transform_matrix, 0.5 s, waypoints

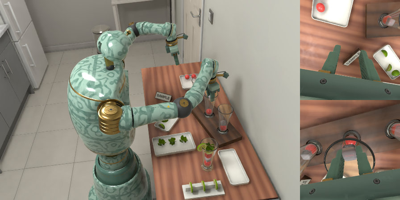R 589 45 155, 11 4 -99, 26 -97 -1, 24. L 448 319 242, 18 -1 -98, -1 -100 0, 38. Base. Camera 228 -1043 1083, 2 77 -64, 99 -9 -8
right matrix: 0.960 0.259 0.110 0.589 0.256 -0.966 0.039 0.045 0.117 -0.009 -0.993 0.155; gripper: 0.024
left matrix: 0.983 -0.009 0.183 0.448 -0.008 -1.000 -0.005 0.319 0.183 0.004 -0.983 0.242; gripper: 0.038
base: 0.000 0.000 0.000

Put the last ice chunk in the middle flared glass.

right matrix: 0.959 0.260 0.112 0.589 0.257 -0.966 0.039 0.045 0.118 -0.008 -0.993 0.154; gripper: 0.029
left matrix: 0.982 -0.013 0.187 0.448 -0.012 -1.000 -0.005 0.318 0.187 0.003 -0.982 0.242
